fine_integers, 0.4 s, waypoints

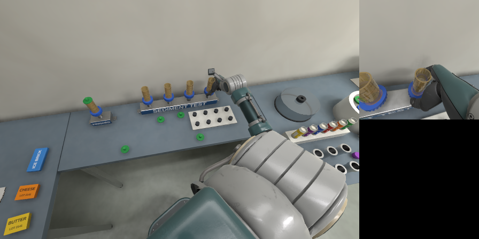R 461 -531 94, 37 23 -90, 53 -85 0, 46, tips 15 15 125, 24 76 126, 6 77 125, -10 40 63, -21 39 56. Base. Head -38 58. Camera 106 -49 710, 42 -33 -85, -62 -78 0
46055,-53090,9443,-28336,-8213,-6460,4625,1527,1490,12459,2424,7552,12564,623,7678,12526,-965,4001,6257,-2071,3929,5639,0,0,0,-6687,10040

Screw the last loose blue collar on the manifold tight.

45897,-53256,9332,-30877,4429,-6996,3140,1613,3192,12155,2307,6387,12371,563,6517,12249,-959,3995,5850,-2062,3904,5290,-10,-1,-4,-6680,10036
